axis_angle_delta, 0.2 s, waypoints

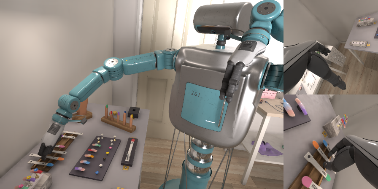R 669 -407 32, 19 -29 -94, 84 55 0, 11, tips 15 28 124, 15 65 126, 6 43 74. L 385 139 393, 0 0 -100, -100 0 0, 96, tips 15 12 123, 21 -106 124, 4 -106 125. Base. Camera 900 227 532, -74 -57 -35, -63 77 7

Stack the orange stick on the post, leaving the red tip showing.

right position: 0.0 0.0 -0.6; rotation: 0.14 0.43 -0.89 0.7; gripper: 1.2; thumb: 0.0 0.0 0.0; index: 0.0 0.0 0.0; middle: 0.0 0.0 0.0
left position: 0.0 0.0 0.0; rotation: -0.34 -0.55 -0.76 0.1
base: 0.0 0.0 0.0
